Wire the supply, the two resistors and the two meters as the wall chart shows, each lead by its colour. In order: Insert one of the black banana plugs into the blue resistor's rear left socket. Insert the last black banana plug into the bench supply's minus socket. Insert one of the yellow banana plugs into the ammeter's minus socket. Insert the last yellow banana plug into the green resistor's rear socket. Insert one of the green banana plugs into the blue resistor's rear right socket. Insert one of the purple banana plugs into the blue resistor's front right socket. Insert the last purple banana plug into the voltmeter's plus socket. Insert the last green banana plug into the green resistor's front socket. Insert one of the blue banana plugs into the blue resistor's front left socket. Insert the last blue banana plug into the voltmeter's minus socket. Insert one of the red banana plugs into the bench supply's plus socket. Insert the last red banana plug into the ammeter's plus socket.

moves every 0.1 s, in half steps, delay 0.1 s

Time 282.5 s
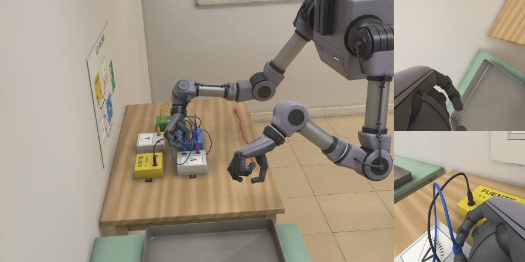C525 R475712669546571448416516448000t514535608i522555610m505545563r488543555l472540550e553670708 L523677541486590459599512492010t515471608i522436610m505457574r489460566l473462559e617682570

R500506500
R502512499
R502512499
R503512500t501509497i499491494
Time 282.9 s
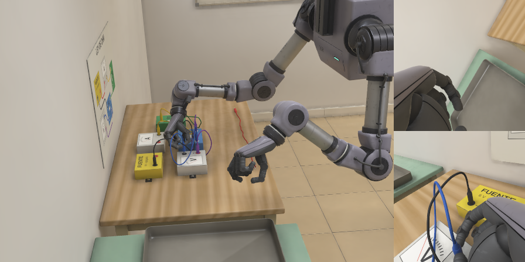C525 R474713669546572448416516448000t515535608i522555610m505545563r488543555l472540550e553670708 L523677541486590459599512492010t515471608i522436610m505457574r489460566l473462559e617682570

R503512500t501510496i499489493
Rt502512495i499488493
R503506500t503514493i499487492
Rt504517491i499487491
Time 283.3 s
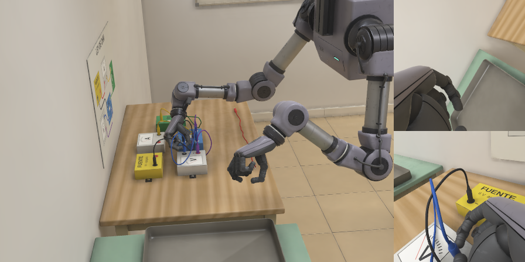C525 R474715669546571448416516448000t514534609i521554609m505545563r488543555l472540550e552670708 L523677541486590459599512492010t515471608i522436610m505457574r489460566l473462559e617682570

Rt504518490i499487491
hold
Ri499487492
hold
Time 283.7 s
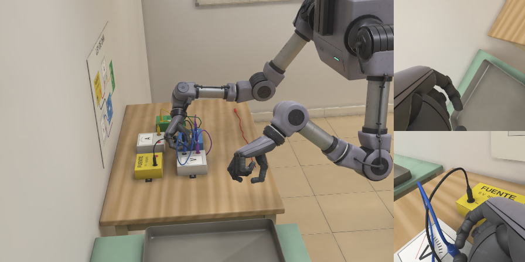C525 R475715669546571448416516448000t514534610i521553608m505545563r488543555l472540550e553670708 L523677541486590459599512492010t515471608i522436610m505457574r489460566l473462559e617682570

hold
hold
hold
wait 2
Rt504519489i499488493
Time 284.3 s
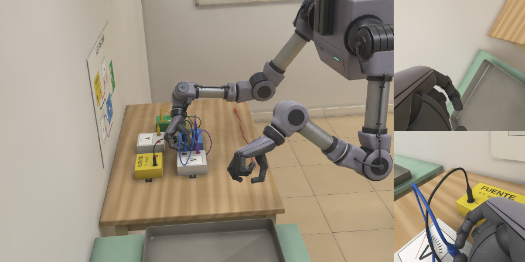C525 R475715669546571448416516448000t514534610i521553608m505545563r488543555l472540550e553670708 L523677541486590459599512492010t515471608i522436610m505457574r489460566l473462559e617682570

hold
Rt503517490i499489494
R502504499t502508496i500495498
Rt501500500i500499500
Rt500499500i500501500
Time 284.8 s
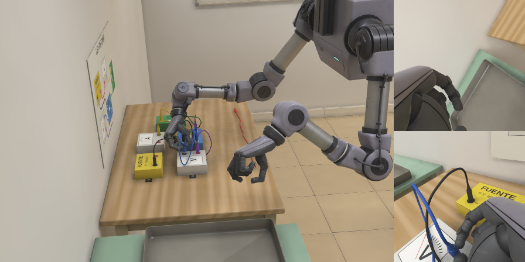C525 R475715669546572448416516448000t513534609i521553608m505545563r488543555l472540550e553670708 L523677541486590459599512492010t515471608i522436610m505457574r489460566l473462559e617682570

R502502499
Rt500498500i500502500m500500501r500500501
Rt501497500i501506501m500499505r500498505l500499504
Rt501498499m500498507r500497506l501498506
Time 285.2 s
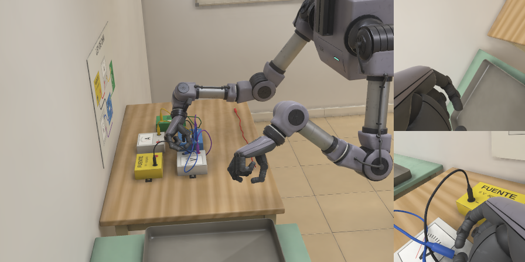C525 R475715669546571448416516448002t514533609i522554608m505545563r488543556l472540550e553670708 L523677541486590459599512492010t515471608i522436610m505457574r489460566l473462559e617682570

Rt501500499i500505501m500499507r500498507l501498506
Rm500500506r500499505l500499504
Rr500500504l500500503
R502500499m500500503l500500502
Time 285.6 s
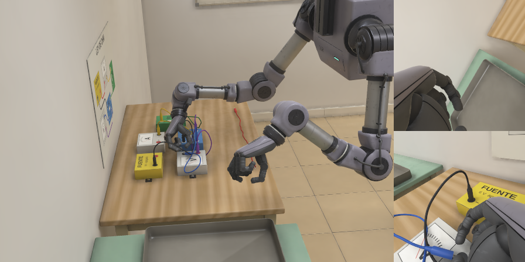C525 R475715669546571448416516448005t515532609i522561609m505543571r489540564l473538557e553670708 L523677541486590459599512492010t515471608i522436610m505457574r489460566l473462559e617682570

R503500498
R505498494
R505494494
R503494498
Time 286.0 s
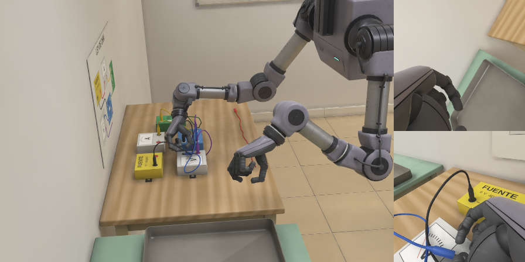C525 R475715668546571448416516448005t515532608i522561609m505543574r489540566l473538559e553671707 L523677541486590459599512492010t515471608i522436610m505457574r489460566l473462559e617682570

R502496499
hold
R500500500t501501500i500499500
Rt501504500i500496500
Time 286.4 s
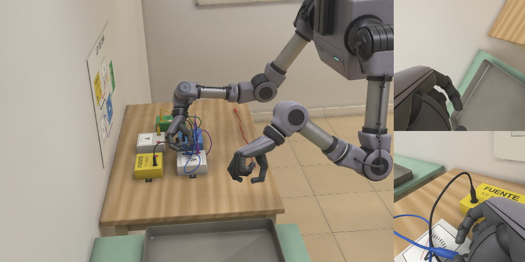C525 R476714668546571448416516448005t515532608i522561609m505543574r489540566l473538559e554671707 L523677541486590459599512492010t515471608i522436610m505457574r489460566l473462559e617682570

Rt500505500i499495500
Ri500495500
Rt500503500i500495500
Rt500503500i499495500
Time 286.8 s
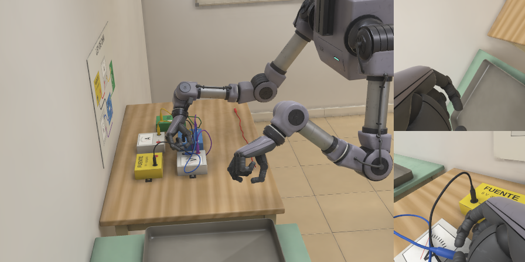C525 R476714668546571448416516448000t515537609i522555610m505543574r489540566l473538559e554671707 L523677541486590459599512492010t515471608i522436610m505457574r489460566l473462559e617682570

Rt500503500i499495500
Rt500504500
Rt500504500
Rt501502498i500497498
Rt501502498m500500497r500500498l500500498
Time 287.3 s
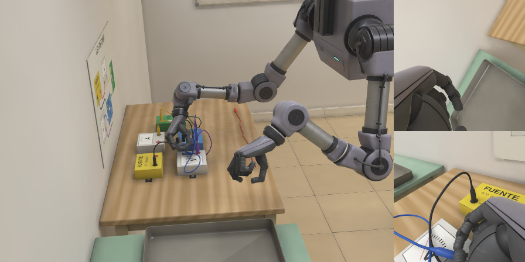C525 R476714668546571448416516448000t515540609i521551610m505543574r489540566l473538559e554671707 L523677541486590459599512492010t515471608i522436610m505457574r489460566l473462559e617682570

Rt501502498r500500497
Rm500500497r500500497l500500497
Rm500500497r500500497
R500502500r500501498l500501498
hold
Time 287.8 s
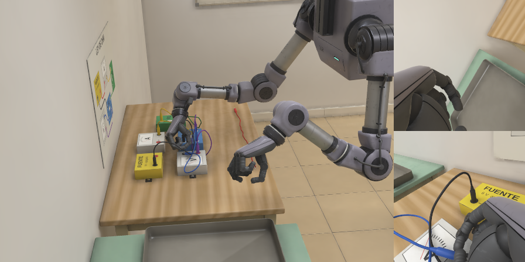C525 R476714668546571448416516448000t515540608i521550609m505543570r489540562l473538556e554671707 L523677541486590459599512492010t515471608i522436610m505457574r489460566l473462559e617682570

Rr500501499
Rm500501499
R500498503
R499500506t500502499 B499500502
R499500511502502499500 B499500505
R501500517500504500500 B498501508
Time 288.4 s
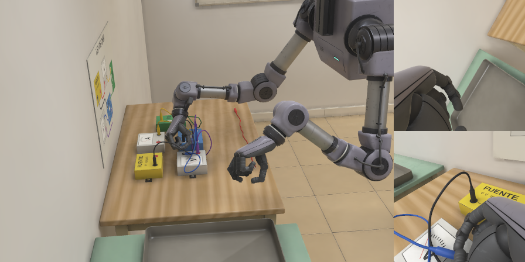C525 R476714668547572448416516448000t515540608i521550609m505544568r488541560l473539555e554671707 L523677540486590459599512492010t515471608i522436610m505457574r489460566l473462559e617682570

R499500521500504500500 B498501511
R498502527500506500500 B497501513
R497500532500506500500 B497501515
R499500538500506500500i500498499 B496501516
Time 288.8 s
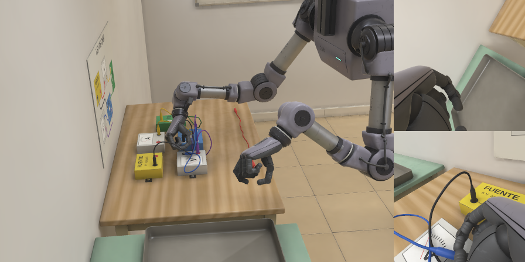C525 R476714668546572448416517448000t515540608i521550609m505544568r488541560l473539555e554671708 L527677537488590458599512495010t515471608i522436610m505457574r489460566l473462559e620682570

R499500538499508498500 B496501518
R499500541500508500500 B496501519
R497500545500508500500 B496501521
R498500550500510500500 B495501522
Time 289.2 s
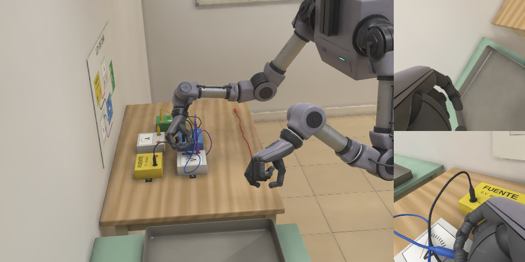C525 R476714668547571448416517448000t515540608i521550609m505544568r488541560l473539555e554671711 L535677532490590458599512501010t515471608i522436610m505457574r489460566l473462559e626682569

R498500550500510500500 B495501523
R499502551500510500500 B494502524
R498500550500510500500 B494502525
R499500551500510500500 B495502524
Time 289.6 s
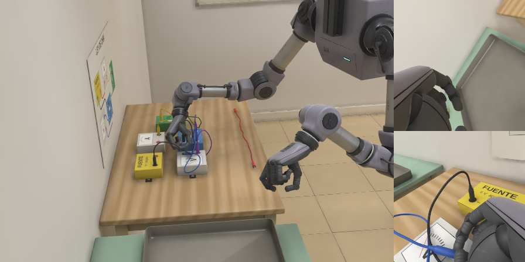C525 R476714669546571448416517448000t515540608i521550609m505544568r488541560l473539555e554671715 L545677527493590457599512507010t515471608i522436610m505457574r489460566l473462559e634682570

R499500554500510500500 B495501524
R496500551500510500500 B495501523
R498500550500508500500 B495501523
R498500547500508500500 B495501522
